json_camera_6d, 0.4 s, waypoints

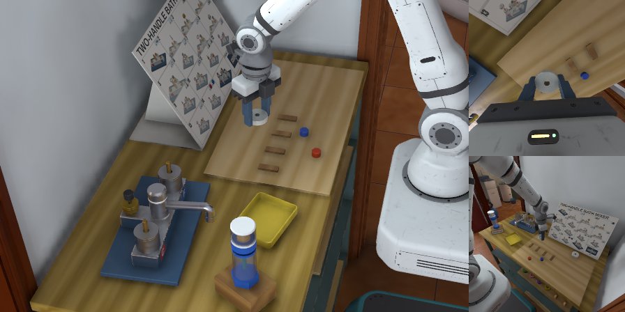R 53 -95 1822, 3 75 66, 75 -46 48, 44. Camera 1230, -3 -76 -65
{"arm": {"position": [0.053, -0.095, 1.822], "rotation": [-0.662, -0.478, 0.578, 0.749, -0.457, 0.480], "gripper": 0.044}}

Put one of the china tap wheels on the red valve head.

{"arm": {"position": [-0.039, -0.032, 1.697], "rotation": [-0.662, -0.476, 0.579, 0.749, -0.452, 0.485], "gripper": 0.034}}
